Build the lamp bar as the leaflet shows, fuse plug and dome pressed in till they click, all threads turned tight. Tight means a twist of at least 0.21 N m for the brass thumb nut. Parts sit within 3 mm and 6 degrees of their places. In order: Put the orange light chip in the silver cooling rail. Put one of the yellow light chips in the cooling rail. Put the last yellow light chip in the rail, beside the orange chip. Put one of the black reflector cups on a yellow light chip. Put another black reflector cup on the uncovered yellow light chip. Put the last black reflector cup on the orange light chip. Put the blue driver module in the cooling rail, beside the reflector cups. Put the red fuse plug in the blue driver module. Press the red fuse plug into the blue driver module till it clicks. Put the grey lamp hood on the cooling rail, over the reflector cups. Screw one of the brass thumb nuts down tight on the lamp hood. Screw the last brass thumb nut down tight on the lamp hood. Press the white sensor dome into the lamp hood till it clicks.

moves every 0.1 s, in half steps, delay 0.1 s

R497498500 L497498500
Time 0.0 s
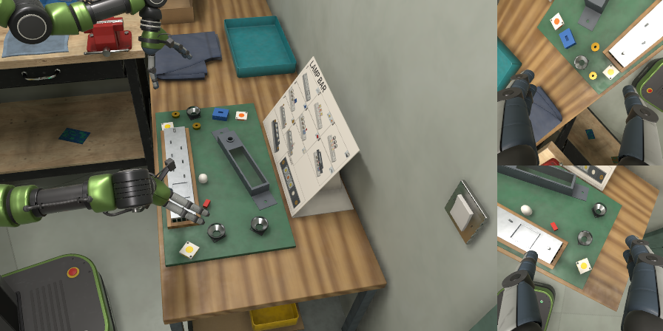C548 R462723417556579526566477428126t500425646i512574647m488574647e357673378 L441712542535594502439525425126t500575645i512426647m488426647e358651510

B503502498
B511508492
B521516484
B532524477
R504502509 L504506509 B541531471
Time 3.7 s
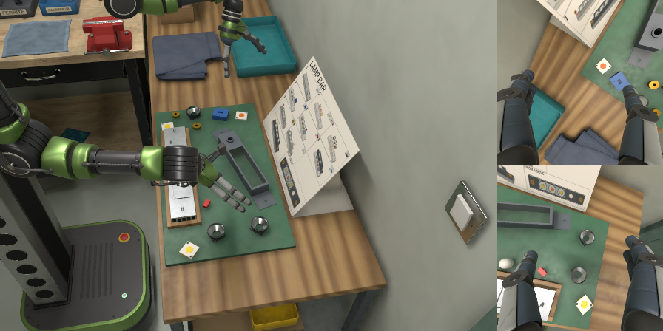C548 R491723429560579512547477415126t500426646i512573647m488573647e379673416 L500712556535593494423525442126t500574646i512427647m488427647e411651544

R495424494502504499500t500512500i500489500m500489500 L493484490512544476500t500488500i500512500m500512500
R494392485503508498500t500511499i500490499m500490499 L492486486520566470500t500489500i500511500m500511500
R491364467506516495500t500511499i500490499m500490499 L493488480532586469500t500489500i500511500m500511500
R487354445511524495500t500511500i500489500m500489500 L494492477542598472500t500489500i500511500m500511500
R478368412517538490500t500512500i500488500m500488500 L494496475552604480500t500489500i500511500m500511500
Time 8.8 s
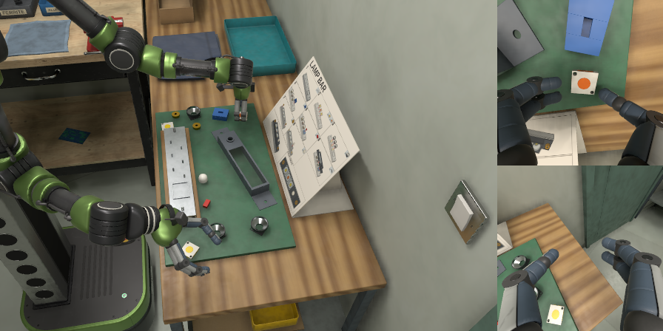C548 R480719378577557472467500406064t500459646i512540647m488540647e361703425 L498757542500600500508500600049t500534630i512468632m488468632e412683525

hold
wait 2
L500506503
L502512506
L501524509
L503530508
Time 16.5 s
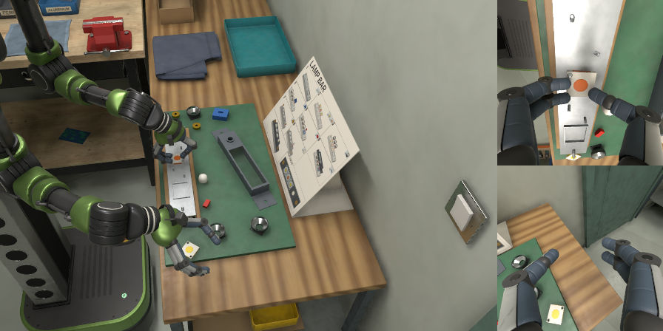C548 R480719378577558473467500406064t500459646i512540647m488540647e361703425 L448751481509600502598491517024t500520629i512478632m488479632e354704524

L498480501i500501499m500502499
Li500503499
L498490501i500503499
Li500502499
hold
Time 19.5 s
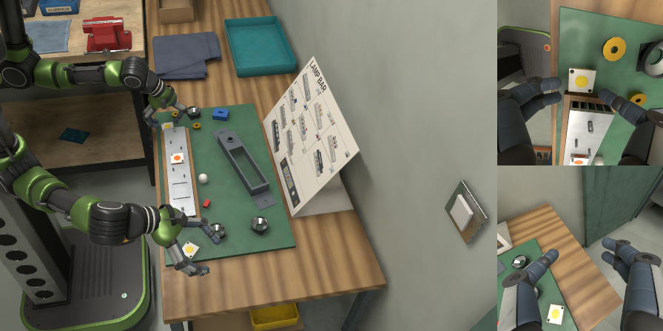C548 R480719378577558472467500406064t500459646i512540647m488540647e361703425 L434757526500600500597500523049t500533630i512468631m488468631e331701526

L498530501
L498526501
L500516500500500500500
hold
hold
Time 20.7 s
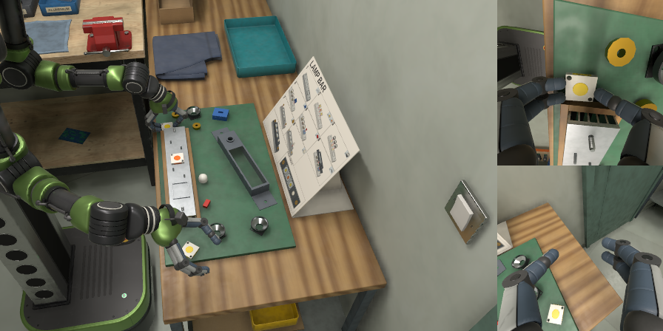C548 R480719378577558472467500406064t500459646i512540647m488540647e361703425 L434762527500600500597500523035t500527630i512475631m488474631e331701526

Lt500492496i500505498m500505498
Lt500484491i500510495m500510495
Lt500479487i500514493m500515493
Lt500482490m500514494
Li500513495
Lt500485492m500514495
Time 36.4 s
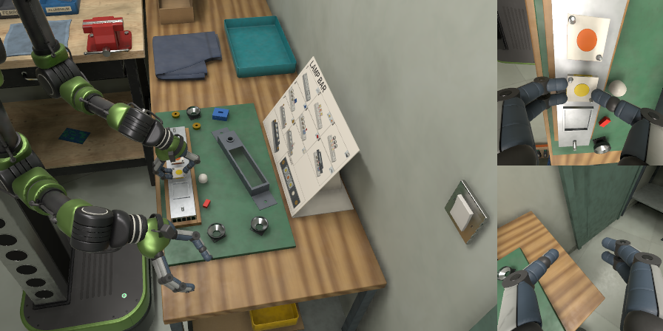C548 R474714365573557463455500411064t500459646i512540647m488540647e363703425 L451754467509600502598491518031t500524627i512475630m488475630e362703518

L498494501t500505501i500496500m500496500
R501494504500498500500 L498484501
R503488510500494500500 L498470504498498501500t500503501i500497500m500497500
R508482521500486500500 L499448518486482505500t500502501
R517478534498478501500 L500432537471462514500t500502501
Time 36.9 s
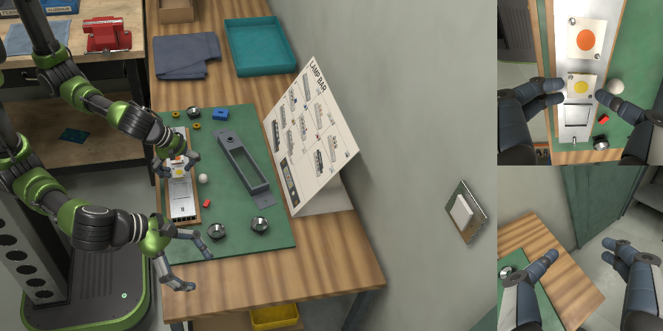C548 R475713366574557465458500409064t500459646i512540647m488540647e363703425 L451750468508600500598492520041t500529628i512471630m488471630e362703518

R528480552497466502500 L502436558454438521500t500502501
R539486568495456504500 L503452572442420525500
R546492580495446504500 L504472581437410529500
R549494588495442504500 L502484585437404529500
R550496590495440504500 L501492583437404529500
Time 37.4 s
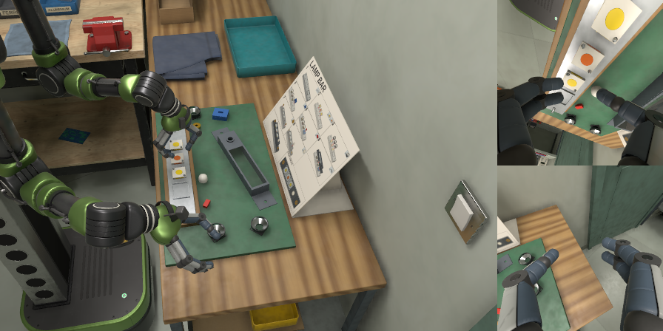C548 R483710380580558487486496401064t500459646i512540647m488540647e370704419 L452741480501593464573523564043t500531629i512470630m488470630e360703522

R551496591492438503500 L500498582438402527500
R553498590492438503500 L499500580441400528500
R553500590494438502500 L499502580442400530500
R553504590494440502500 L499502580445398530500
R553510590493440500500 L499502580445398530500
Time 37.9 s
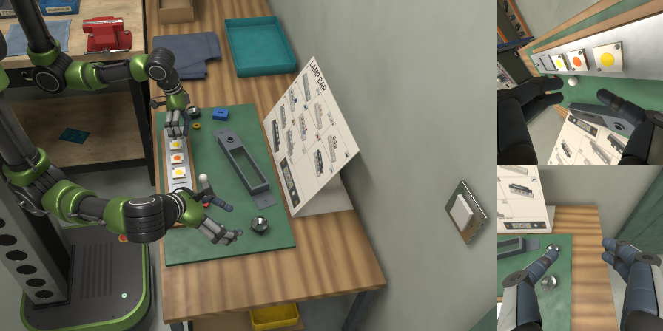C548 R494711399578560518528491405064t500459646i512540647m488540647e383703411 L452740496521573435512564576043t500531629i512470630m488470630e354704525

R552520588494442499500 L499502580446398532500
R551530584494442499500 L498502578446400534500
R548544579494446499500 L498502578444400536500
R544556574494450499500 L498502578445400537500
R537572565496458498500 L499500580444400538500
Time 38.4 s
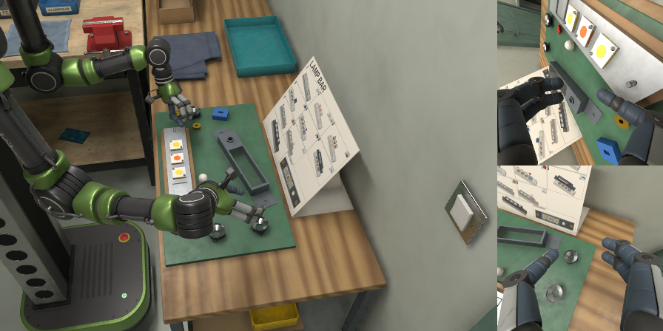C548 R505718416566561544563487423064t500459646i512540647m488540647e399699407 L453740512553557436452581533043t500531629i512470630m488470630e348704524

R530582555496464498500 L499500580443402541500
R523592542496472498500 L499500580442404542500
R519596533496478498500 L502500580440406543500
R512596523497486500500 L503502582439408545500
R506592515497490500500 L502506585435412547500
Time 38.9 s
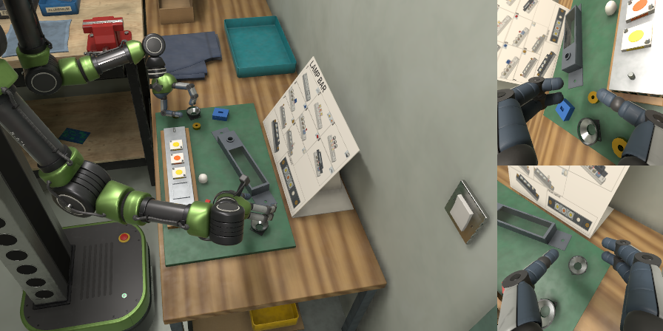C548 R510736425557561555577485438064t500459646i512540647m488540647e408696406 L454740528573554458432561460043t500531629i512470630m488470630e347704522

R501578509 L502516585435418547500
R499562506 L502526580436426544500
R498542501500500500500 L500538562450444534500
R498526501 L499544540466464522500
R499514498 L499538518
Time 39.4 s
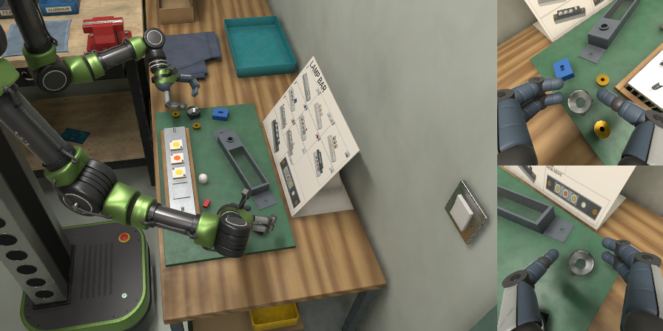C548 R511749426556561556578485440064t500459646i512540647m488540647e411695406 L455746543574561470450519415043t500531629i512470630m488470630e352704525

L499522508495492504500
L498510501
L497502500500498500500
hold
hold
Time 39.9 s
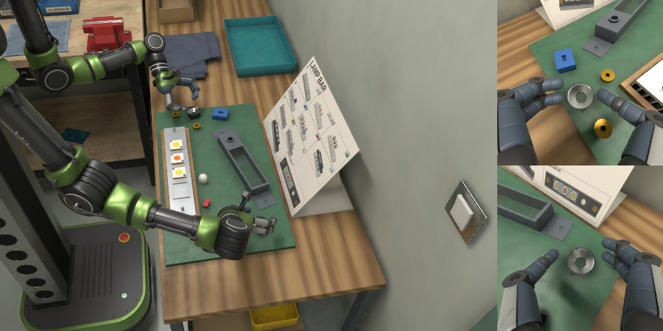C548 R511749426556561556578485439064t500459646i512540647m488540647e411695406 L455749544574561472453516413043t500531629i512470630m488470630e352704525

hold
hold
hold
L499500498
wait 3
Lt500501501i500499501
Lt500506506i500494506m500494506
Lt500520514i500481514m500481514
Lt500534516i500467516m500466516
Lt500533510i500464509m500464509
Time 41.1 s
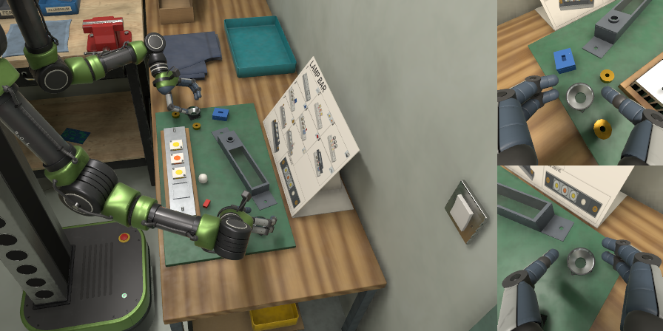C548 R511749426556561556578485439064t500459646i512540647m488540647e411695406 L455749544574561472453516413084t500551643i512450644m488450645e352704525

Lt500520503i500477502m500477502
Lt500511499i500489499m500490499
hold
Li500499500
Lt500496500i500505500m500505500
R497506500500498500500 Lt500488500i500513500m500512500
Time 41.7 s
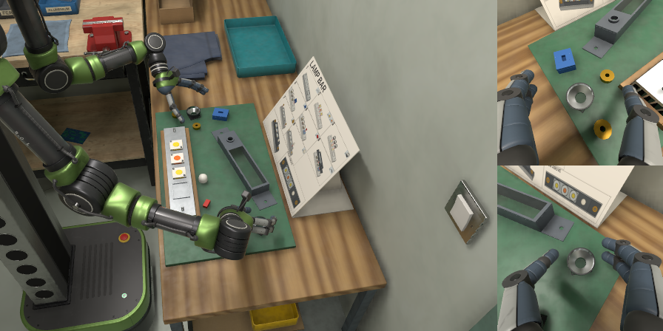C548 R511749426556561556578485439064t500459646i512540647m488540647e411695406 L455749544574561472453516413126t500573646i512427647m488428647e352704525

R497514500500496500500 Lt500488500i500512500m500512500
R498526497 Lt500489500i500511500m500511500
R498534497500496500500 Lt500489500i500512500m500511500
R499530498 Lt500489500i500512500m500512500
R497520500 Lt500489500i500512500m500512500
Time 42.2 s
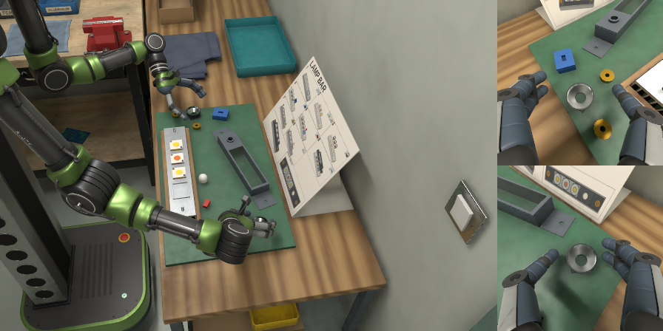C548 R511754426554561557580485441064t500459646i512540647m488540647e414693405 L455749544574561472453516413090t500554646i512448647m488447647e352704525

Lt500489500i500512500m500512500
Lt500490500i500505500m500505500
Lt500496500i500505500m500505500
Lt500500499i500501500m500501500
Lt500497500i500504500m500504500
R500498500 Lt500498500i500502500m500502500
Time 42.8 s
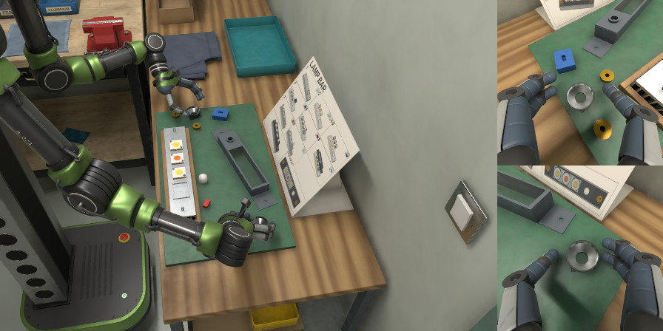C548 R510756426554562557580485441064t500459646i512540647m488540647e414693405 L455749544574561472453516413066t500542646i512459647m488459647e352704525

Lt500496500i500503500m500503500
Lt500499500i500501500m500501500
Rt500508500i500492500m500492500
Rt500512500i500488500m500488500 Lt500501500
Rt500512500i500488500m500488500
Rt500503500i500498500m500498500
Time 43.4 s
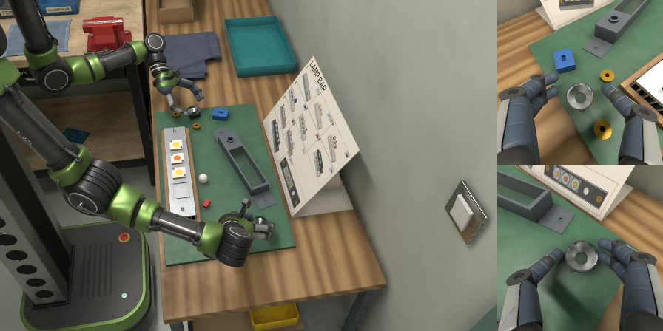C548 R511756426554562557580485441045t500469646i512530647m488531647e415693405 L455749544574561472453516413064t500541646i512460647m488460647e352704525

Rt500506498i500496499m500495499
Rt500510497i500494498m500492498
Ri500493498m500490498
Rt500509498i500494499m500488498
hold
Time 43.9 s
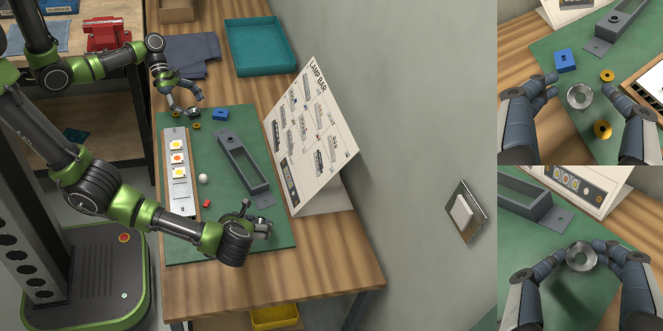C548 R511756426554562557580485441039t500472644i512523645m488532647e415693405 L455749544574561472453516413064t500541646i512460647m488460647e352704525

Ri500497500m500487497
Rt500509498m500486497
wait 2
R497486500
R494470502
R487440509500504500500
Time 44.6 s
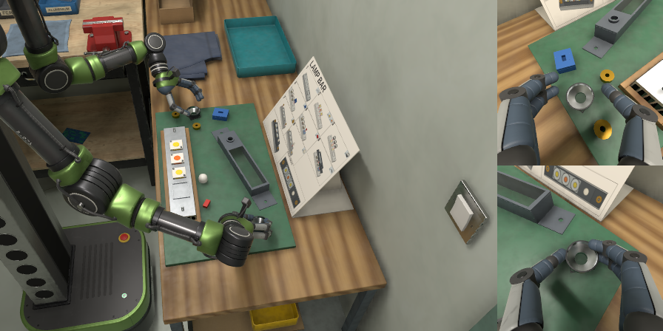C548 R510754426554562557580485441037t500472644i512520645m488532647e414693405 L455749544574561472453516413064t500541646i512460647m488460647e352704525

R471418521500510500500
R439414545499524498500
R402426569500536497500
R374452589502548499500
R361472598502552499500
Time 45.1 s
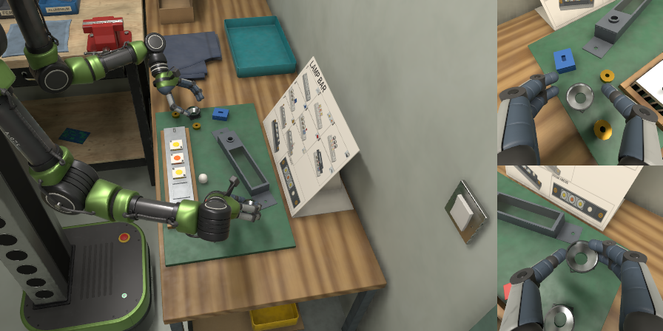C548 R498740435563562547568484429037t500472644i512520645m488532647e390702413 L455749544574561472453516413064t500541646i512460647m488460647e352704525

R358488601502554499500
R358494601502554499500
R361496598502554499500
R363498594502552499500
R373498584502548499500
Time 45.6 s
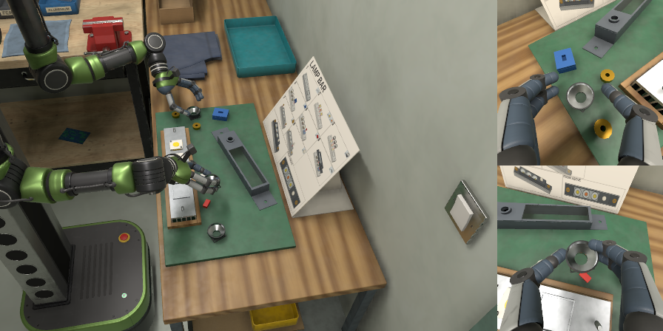C548 R471739455576563519537483409037t500472644i512520645m488532647e350701412 L455749544574561471453516413064t500541646i512460647m488460647e353704525

R386500575503544498500
R405502567503538498500
R425508557505528496500
R445512543503520498500
R466512525
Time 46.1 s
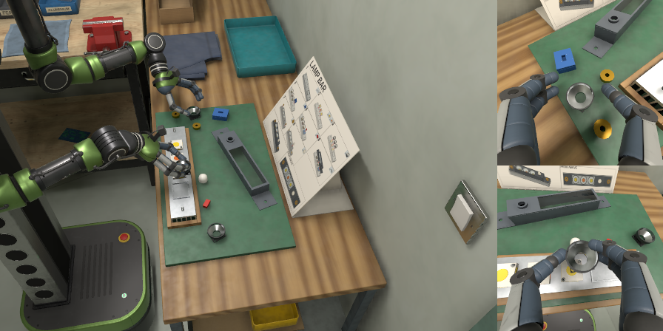C548 R453741467579562500512484402037t500472644i512520645m488532647e346697393 L455749544574561472453516413064t500541646i512460647m488460647e353704525

R482508513502506499500
hold
hold
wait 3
Rt500508499m500485497
R499500498
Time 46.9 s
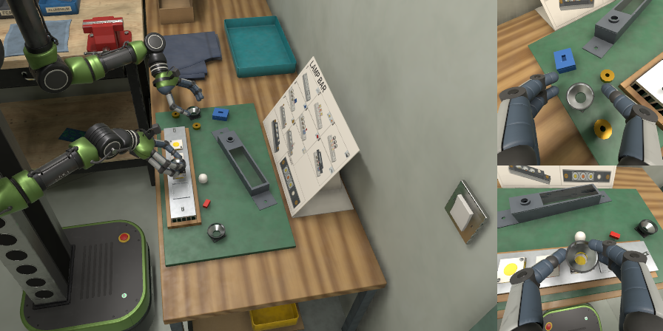C548 R451742469579561498510484402037t500472644i512520645m488532647e348697391 L455749544574561472453516413064t500541646i512460647m488460647e353704525

hold
hold
R499500498
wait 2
R499500498498500501500
R499504498496502501500
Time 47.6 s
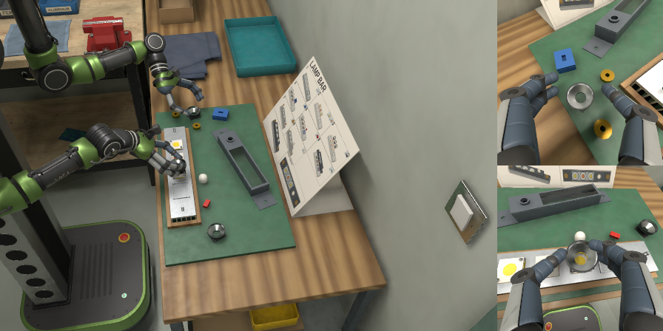C548 R451742469579561498510484402037t500472645i512520645m488531647e348697391 L455749544574561472453516413064t500541646i512460647m488460647e353704525

R499508498
R498512501496502501500
R497512500
R497512500
R497512500
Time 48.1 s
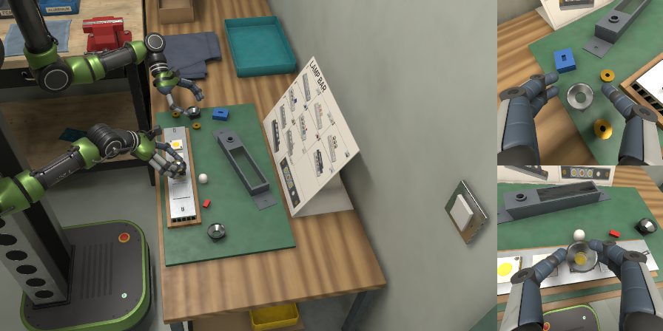C548 R451744469578562495509482402037t500472645i512520645m488531647e349697392 L455749544574561472453516413064t500541646i512460647m488460647e353704525

R497512500
R499510498
R499506498
hold
hold
Rt500504499m500492498
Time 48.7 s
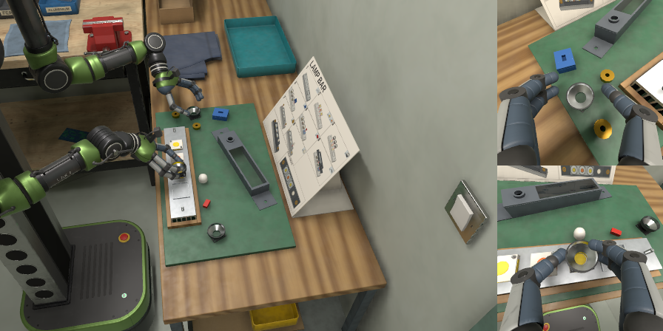C548 R451746469579562496509482402039t500471645i512520645m488533647e349697392 L455749544574561472453516413064t500541646i512460647m488460647e353704525

R499500498t500499500m500499500
Rt500498500i500502500m500501500
R499498498t500497500i500503500m500503500
R497496500t500497500i500505500m500504500
R497494500t500492500i500512501m500507500
R497486500t500490500i500515501m500508500
R501474494500502500500i500513501m500504499
R516460474502508499500i500508501m500501500
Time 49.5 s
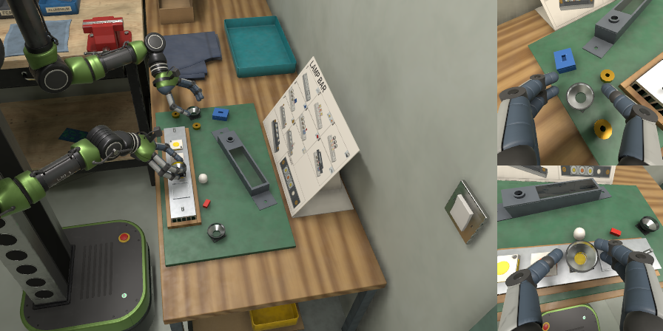C548 R451745469578562495509482402059t500462645i512534646m488540647e349697392 L455749544574561472453516413064t500541646i512460647m488460647e353704525

R536450447502514499500
R555460413502522499500i500502500
R572472388502530499500
R582488371502534499500i500501500
R586496366502536499500
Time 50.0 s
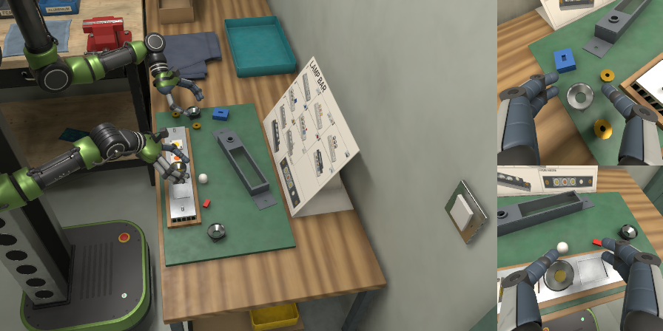C548 R460737455577562486496483402064t500459645i512539646m488540647e343697399 L455749544574561472453516413064t500541646i512460647m488460647e353704525

R588502362502536499500
R587508365500536497500
R580528375500534497500
R568550393499530498500
R545562425500520500500
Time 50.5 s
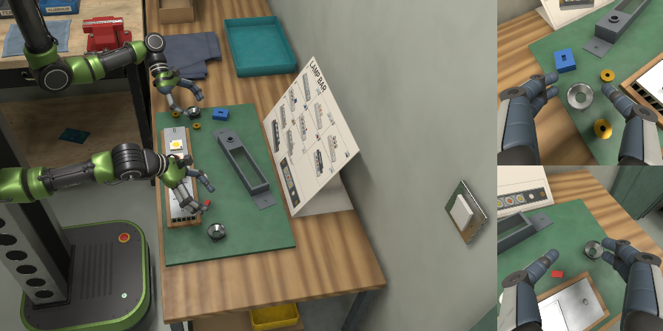C548 R477740428573561469473484405064t500459645i512540647m488540647e348700412 L455749544574561472453516413064t500541646i512460647m488460647e353704525

R524562458500512500500
R507544483
R501526494
hold
hold
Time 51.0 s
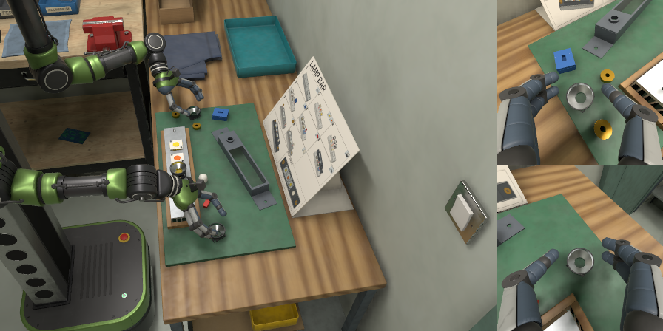C548 R481749420570562464466484407064t500459645i512540647m488540647e351701414 L455749544574561472453516413064t500541646i512460647m488460647e353704525

hold
hold
R497506500
R497516500
R497528500
R499536498
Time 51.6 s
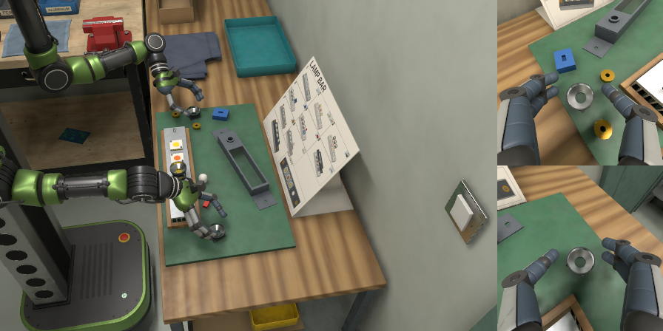C548 R481751420570562464466484407064t500459645i512540647m488540647e351701414 L455749544574561472453516413064t500541646i512460647m488460647e353704525

R500530500
R497520500
R497508500
hold
hold
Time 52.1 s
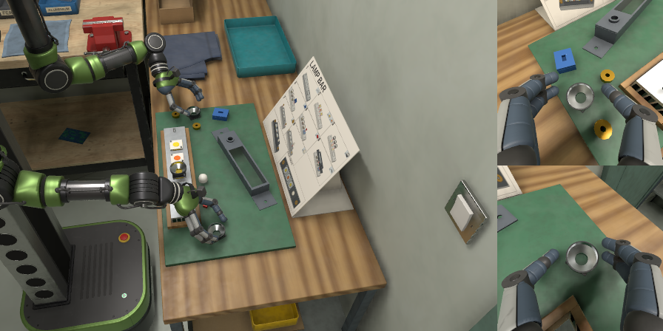C548 R481756420570561464466484407064t500459645i512540647m488540647e352701414 L455749544574561472453516413064t500541646i512460647m488460647e353704525

hold
Rt500508500i500492500m500492500
Rt500512500i500488500m500488500
Rt500512500i500488500m500488499
Rt500503500i500498500m500497499
Rt500505499i500497499m500495499
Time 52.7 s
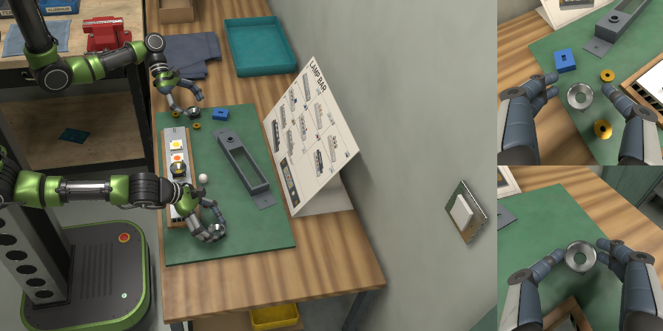C548 R481756420570562464466484407045t500469645i512529647m488532647e352701414 L455749544574561472453516413064t500541646i512460647m488460647e353704525

Rt500509497i500495498m500492498
Rt500510497i500494498m500491498
Rt500510498i500494499m500489498
Rt500508499m500487498
hold
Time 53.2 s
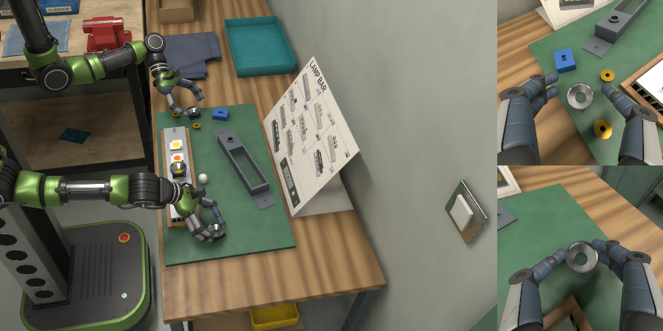C548 R481756420570562464466484407039t500472644i512523645m488533647e352701414 L455749544574561472453516413064t500541646i512460647m488460647e353704525

Rt500508498i500498500m500486497
Rt500509498
hold
R500486500
R498468501
R493436510500496500500
R484412526500488500500
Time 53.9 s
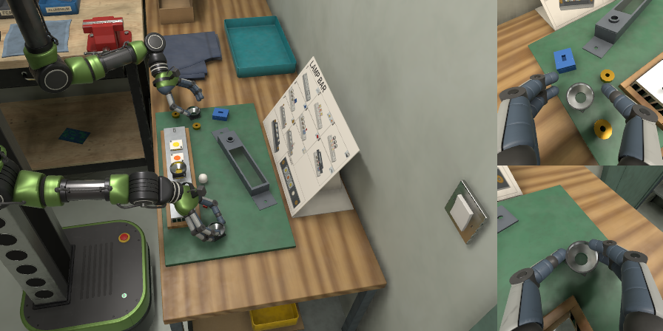C548 R482753421570562464466484407038t500472645i512521645m488532647e351701414 L455749544574561472453516413064t500541646i512460647m488460647e353704525

R468402558500474500500
R451410592500460500500
R437436620500446500500
R429460638502438499500
R427482644502434499500
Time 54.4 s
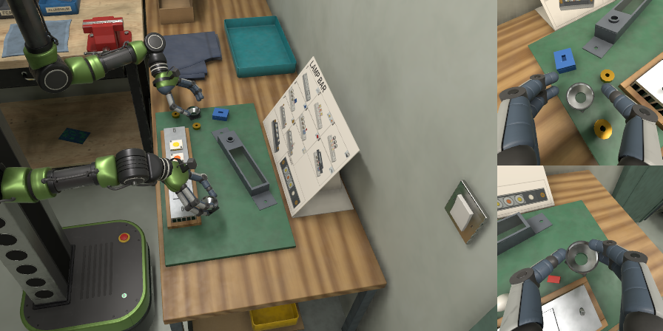C548 R474737436576562481488484402038t500472645i512521645m488532647e345699409 L455749544574561472453516413064t500541646i512460647m488460647e353704525

R425494648502434499500
R423498650502434499500
R424500651500434500500
R424500651500432500500
R426502650501432502500
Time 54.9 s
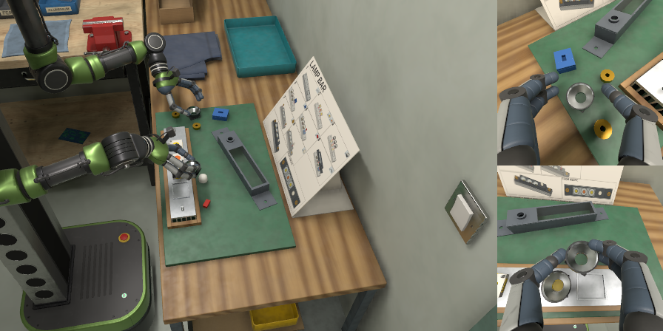C548 R459735467578561516532484407038t500472645i512521645m488532647e346699402 L455749544574561472453516413064t500541646i512460647m488460647e353704525

R428508646501434502500
R434516637501438502500
R447530608501452502500
R464538573503466500500
R479534540
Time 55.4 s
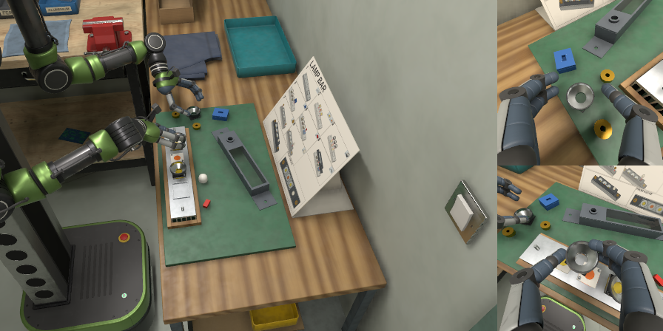C548 R447738494565562545566484427038t500472645i512521645m488532647e355701402 L455749544574561472453516413064t500541646i512460647m488460647e353704525

R490522517
R495510506500496500500
hold
hold
R499500498
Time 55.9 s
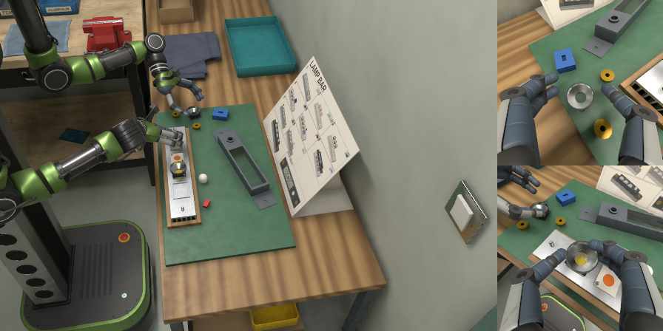C548 R445742498562561549571484431038t500472645i512521645m488532647e357701403 L455749544574561472453516413064t500541646i512460647m488460647e353704525

hold
L499498498
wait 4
R497500500
R497504500496498498500
R498508501
R498510501
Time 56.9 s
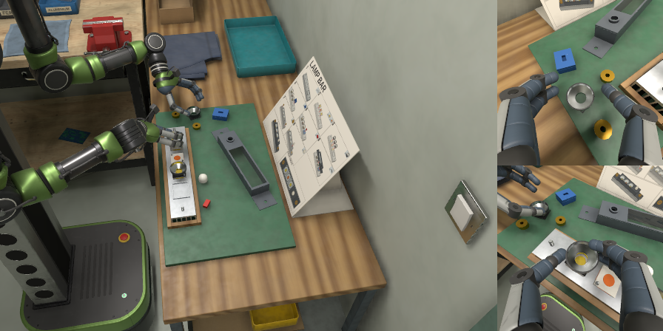C548 R445743498562562549571483432038t500472645i512521645m488532647e357701403 L455749544574561472453516413064t500541646i512460647m488460647e353704525

R498512501
R499512498
R499512498
R499512498
R497510500
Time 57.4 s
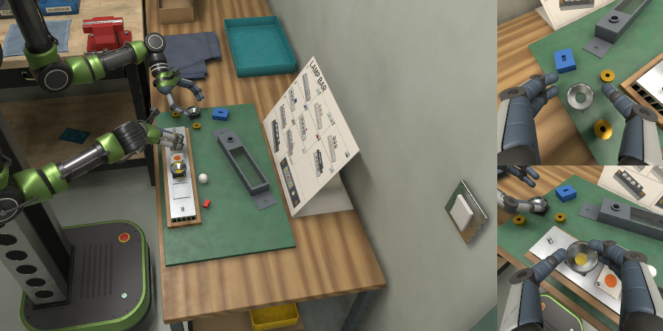C548 R445745498562562549571483432038t500472645i512521645m488532647e357702403 L455749544574561472453516413064t500541646i512460647m488460647e353704525

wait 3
R499500498t500504499m500492499
Rt500499500m500499500
R499498498t500498500i500502500m500501500
Rt500497500i500503500m500503500
R497496500t500497500i500505500m500504500
R497492500t500492500i500513501m500507500
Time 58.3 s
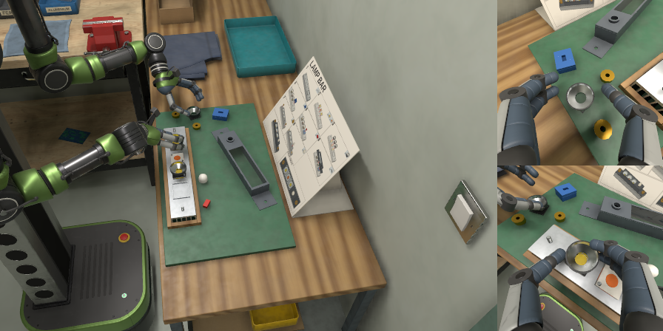C548 R445746498562562549571483432044t500469645i512523645m488536647e357702403 L455749544574561472453516413064t500541646i512460647m488460647e353704525

R497484500t500490501i500516502m500508500
R498472497m500503500
R503444488500504500500i500508501
R511418475501508502500t500498500
R532412442504516502500i500502500
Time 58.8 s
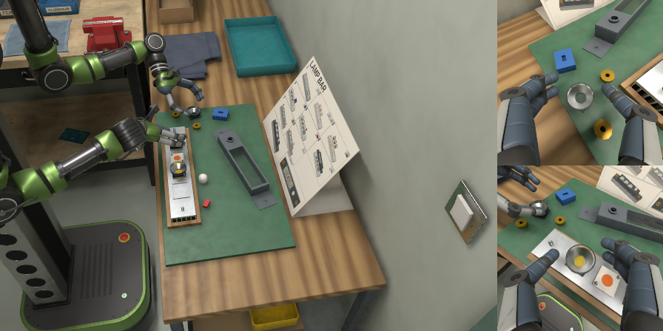C548 R446738497562562548570483431064t500459646i512540647m488541647e356701403 L455749544574561471453516413064t500541646i512460647m488460647e353704525

R551424411507526503500t500499500
R567452385508534501500
R575476372510538503500
R577492365510540503500
R579496364510540500500
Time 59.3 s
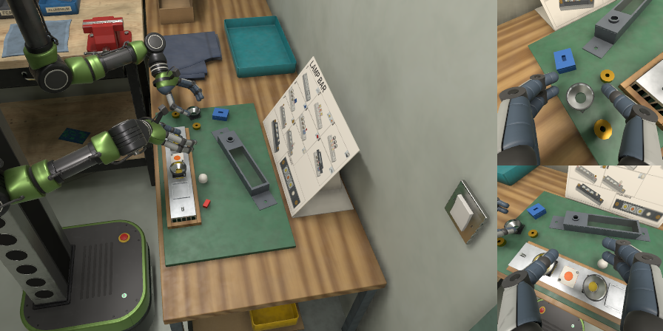C548 R458728475570561537554489417066t500458646i512540647m488541647e350700407 L455749544574561471453516413064t500541646i512460647m488460647e353704525

R579498364510540500500
R579500364510540500500
R579500364510542500500
R579502364510542497500
R577504368509540496500
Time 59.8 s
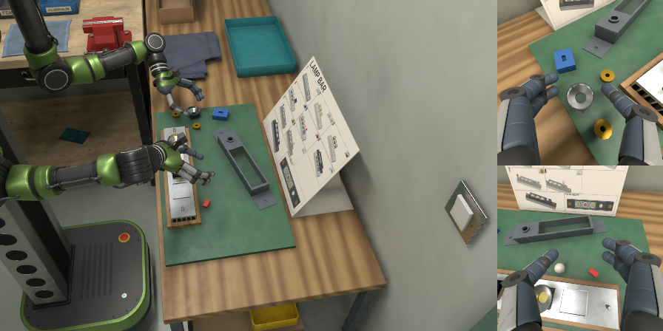C548 R475728447578559522530496405066t500458646i512540647m488541647e351701416 L455749544574561472453516413064t500541646i512460647m488460647e353704525

R571508379508536497500
R553514407506528498500
R534522438504520499500
R516522468
R505514486
